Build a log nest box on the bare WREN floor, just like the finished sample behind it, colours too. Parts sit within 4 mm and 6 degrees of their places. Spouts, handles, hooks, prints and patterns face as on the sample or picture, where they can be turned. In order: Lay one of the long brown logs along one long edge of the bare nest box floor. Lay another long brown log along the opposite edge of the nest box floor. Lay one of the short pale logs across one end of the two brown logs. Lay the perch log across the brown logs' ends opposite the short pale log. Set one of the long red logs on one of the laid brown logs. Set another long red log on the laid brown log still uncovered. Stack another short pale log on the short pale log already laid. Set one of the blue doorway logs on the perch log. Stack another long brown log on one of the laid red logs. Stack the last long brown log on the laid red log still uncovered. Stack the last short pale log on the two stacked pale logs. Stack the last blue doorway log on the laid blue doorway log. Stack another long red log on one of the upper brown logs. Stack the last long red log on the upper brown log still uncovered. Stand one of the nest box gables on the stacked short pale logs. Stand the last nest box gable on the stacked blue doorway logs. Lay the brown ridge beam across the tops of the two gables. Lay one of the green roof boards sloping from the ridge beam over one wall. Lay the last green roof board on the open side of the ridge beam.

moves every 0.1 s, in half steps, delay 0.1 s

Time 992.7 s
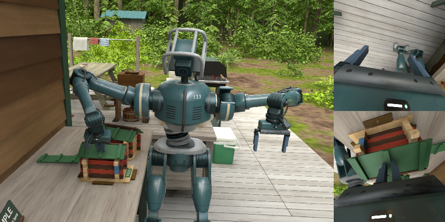C516 R429642558502586550400500504013e398564592 L613623529500600500400500502110e656577589

R500508500
R502510500
R502508500
R500504500
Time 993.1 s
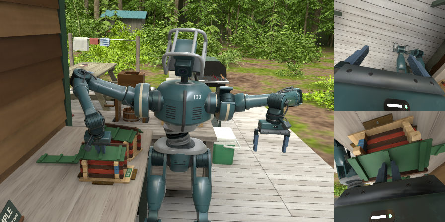C516 R429644558502587550400500503013e398565591 L613623529500600500400500502110e656577589

hold
R500500500
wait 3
R500500500500500500517
hold
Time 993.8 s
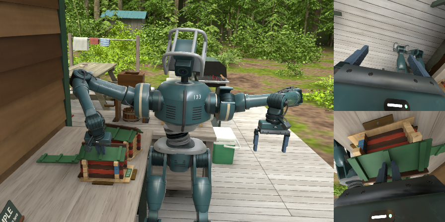C516 R429645558502587550400500503013e398565591 L613623529500600500400500502110e656577589

hold
hold
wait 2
R501494496
R501480490
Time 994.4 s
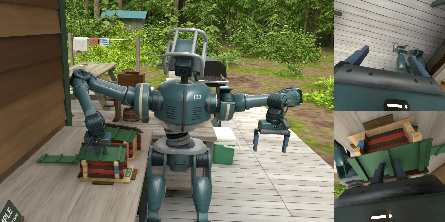C516 R429645558502587550400500503030e398565591 L613623529500600500400500502110e656577589

R500468488
R500464488
R499462490
R499460492
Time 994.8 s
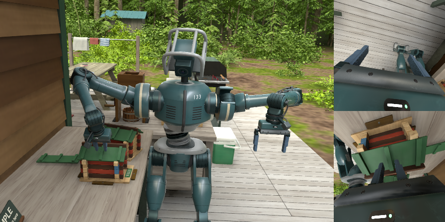C516 R429639556502587550400500503030e399562590 L613623529500600500400500502110e656577589

R501458494
R501456496
R500466498
hold
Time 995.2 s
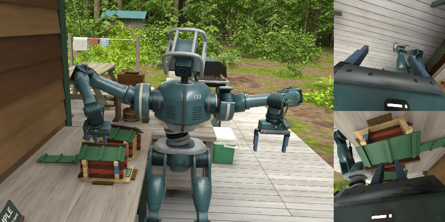C516 R429629554502587550400500503030e400559592 L613623529500600500400500502110e656577589

hold
hold
hold
B500500499
B497501492
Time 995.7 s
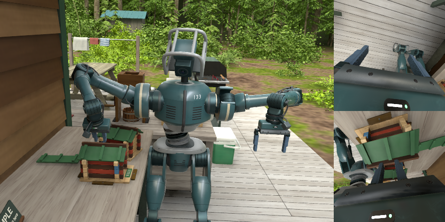C516 R429628554502587550400500503030e400558592 L613623529500600500400500502110e656577589

B493503480
B489506465
B485508452
B482510442
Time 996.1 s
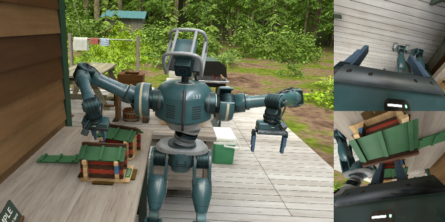C516 R426628563505586550400500509030e400558602 L609623526500600500400500508110e655577584

B480511435
B478511431
B478512430
B478512431
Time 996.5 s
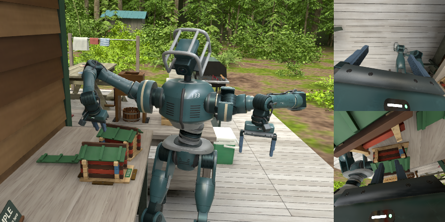C516 R422628592514587548404500529030e404558636 L594623520500600501404500527110e651577568

B480511436
B483509444
B486507455
B490505467
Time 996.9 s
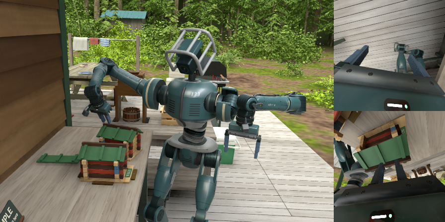C516 R424628618523587545411500545030e415558668 L580623518500600500410500544110e643577553

B494503481
hold
hold
R474500487496496502503 B500500500
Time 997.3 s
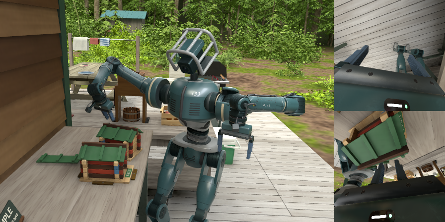C516 R426628631526587542415500553030e420558678 L573623517500600500414500551110e640577548

R444500473491490505500
R416510460481482509500
R397522451472472514500
R390538448466468515500
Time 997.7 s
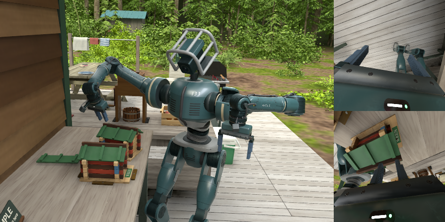C516 R415628626520591537411501546033e419558675 L573623517500600500414500551110e640577548

R394552447464468515500
R401568448463468513500
R405578452465470509500
R409580451465470507500
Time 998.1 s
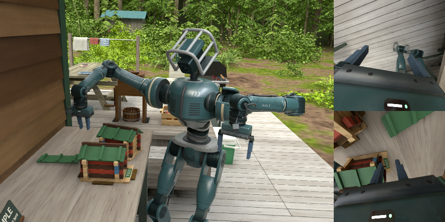C516 R392639614504599515403500524033e416564672 L573623517500600500414500551110e640577548

R413580451464472505500
R415580453468474502500
R422580458474478501500e486540439
R441574465482486502500e491532433
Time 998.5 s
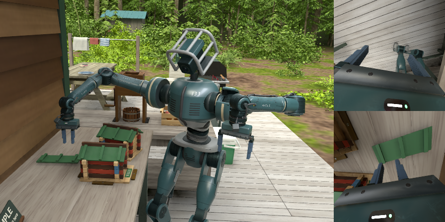C516 R372657604501600491400501503033e412575665 L573623517500600500414500551110e640577548

R460560475490494503500e499518434
R480534488e503506457
Re502498484
R500500500498500500500
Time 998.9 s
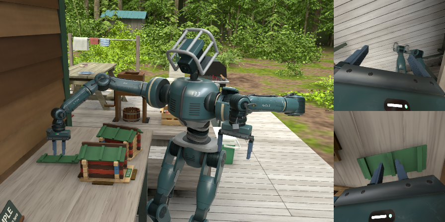C516 R362669599501599484400500496033e411579652 L573623517500600500414500551110e640577548

hold
hold
R496506513500504500500
R493514523500506500500
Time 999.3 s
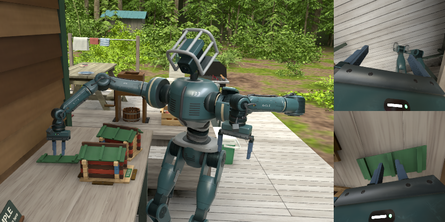C516 R362669599501598483400500496033e411579652 L573623517500600500414500551110e640577548

R496524517
R500528502e511482444
R499516496e513480444
R496502497e505494477
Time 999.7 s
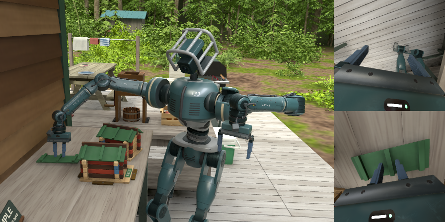C516 R362674602501598483400501499033e411578648 L573623517500600500414500552110e640577548

Re501500496
hold
hold
hold
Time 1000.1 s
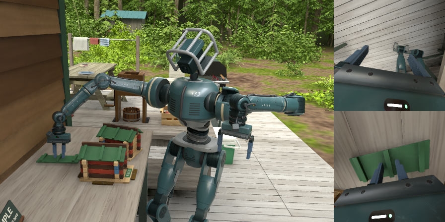C516 R361674602501599483400500499033e412577645 L573623517500600500414500552110e640577548

hold
hold
R502500500
hold
hold
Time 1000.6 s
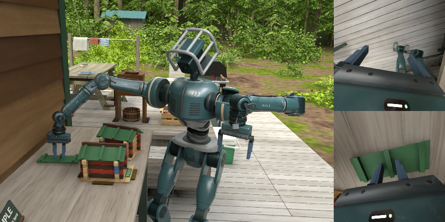C516 R362674602501599483400500499033e412577645 L573623517500600500414500551110e640577548

R500502500500500500467
hold
R500500500
hold
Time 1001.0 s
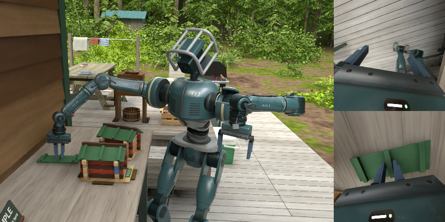C516 R362675602501599483400500499017e412577645 L573623517500600500414500551110e640577548

hold
hold
R500496502
R501476504
R503448510
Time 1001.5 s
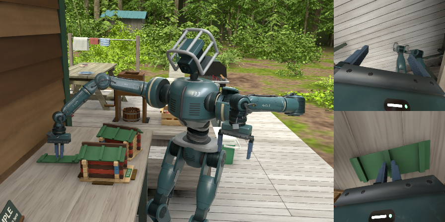C516 R362674602501599483400500499013e412577645 L573623517500600500414500551110e640577548

R513422521
R524404531498500500500
R531394538
R536392542496502501500e538416564
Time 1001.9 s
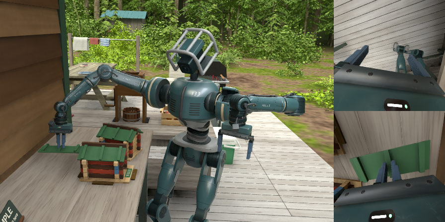C516 R365659606500598482400500499013e415564653 L573623517500600501414500551110e640577548

R538392542494502499500e547422567
R541394539492502499500
R550410542488502500500
R563430548484502500500
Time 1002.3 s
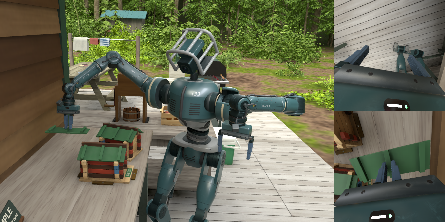C516 R374636614500597476400500500013e425547669 L573623517500600501414500551110e640577548

R581450548478502499500e572466602
R596468544472502500500e578478607
R608480522468504500500e573504614
R612488494464504499500e565520600
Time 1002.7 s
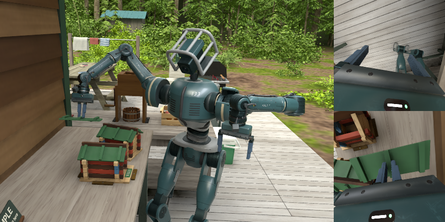C516 R391624624499592460400500501013e441539691 L573623517500600501414500552110e640577548

R605496458466502498500e544516559
R594498429472502500500e516504518
R579500411482502500500e488484471
R568504400
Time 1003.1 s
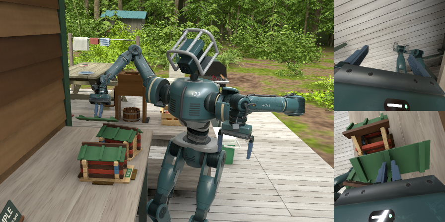C516 R412623618498580440400500503013e450542705 L573623517500600500414500551110e640577548

R555512394498498500500
R546522391
R535540409498498498500
R525556432
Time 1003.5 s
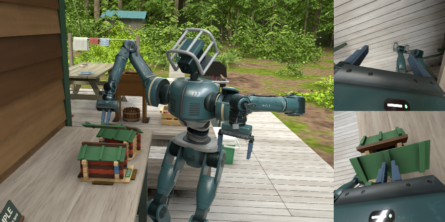C516 R426624596497577436400500504013e443533683 L573623517500600500414500551110e640577548

R513564460
R504562481
R499540494
R498514498
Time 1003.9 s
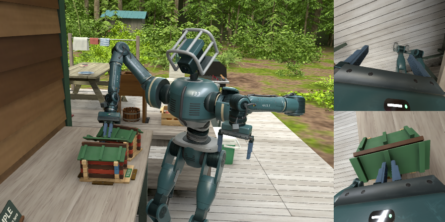C516 R430638584498576435400501504013e434537665 L573623517500600500414500552110e640577548

hold
hold
R502504498
R504508498
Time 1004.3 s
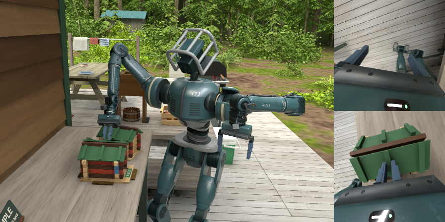C516 R430639583498576435400501504013e433538664 L573623517500600500414500552110e640577548

R504508498498500500500
R504506498
R502508498
R500510500
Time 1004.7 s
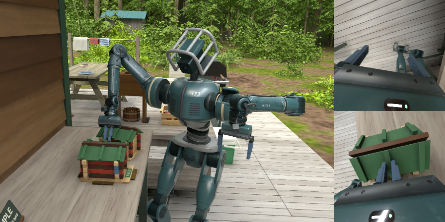C516 R431641583498576435400501504013e432539662 L573623517500600500414500551110e640577548

R500508500
R500508500
R502508500
R502508500
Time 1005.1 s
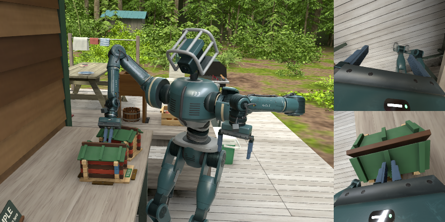C516 R431643583498576435400501504013e430540661 L573623517500600500414500551110e640577548

hold
R500502500
hold
hold
R500502500500500500532
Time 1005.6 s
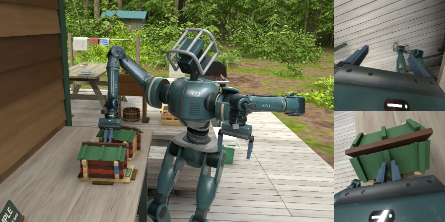C516 R431644583498576435400501504013e430540660 L573623517500600500414500551110e640577548

hold
hold
hold
hold
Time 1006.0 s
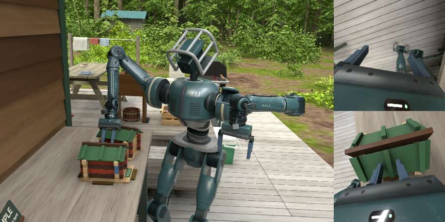C516 R431644583498576435400501504041e430541660 L573623517500600500414500551110e640577548

hold
R501490508
R501472520
R500456528
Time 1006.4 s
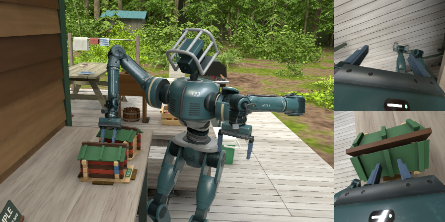C516 R431643584498576435400501504045e430540661 L573623517500600501414500551110e640577548

R500448530
R500444528
R499440526
R501440524500502500500
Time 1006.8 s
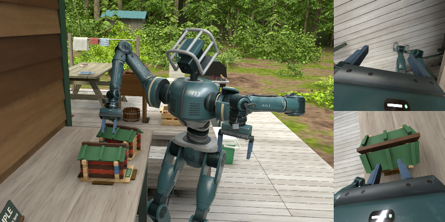C516 R431631590498576435400501504045e438535675 L573623517500600501414500551110e640577548

R501444520
R500460512
R499482504
hold
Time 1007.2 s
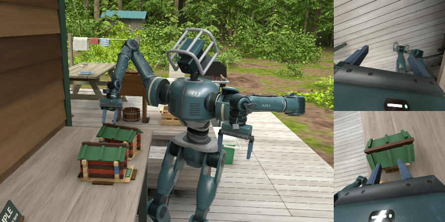C516 R432621594498576435400501504045e447532686 L573623517500600500414500551110e640577548

hold
hold
hold
hold
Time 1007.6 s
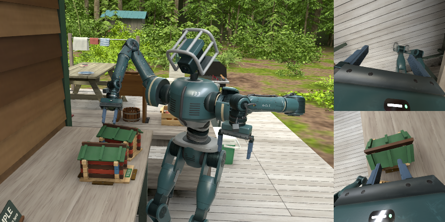C516 R431621594498576435400501504045e447532686 L573623517500600500414500551110e640577548

hold
hold
hold
hold
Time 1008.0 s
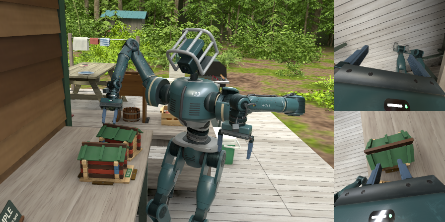C516 R431621594498576435400501504045e447532686 L573623517500600500414500551110e640577548

done
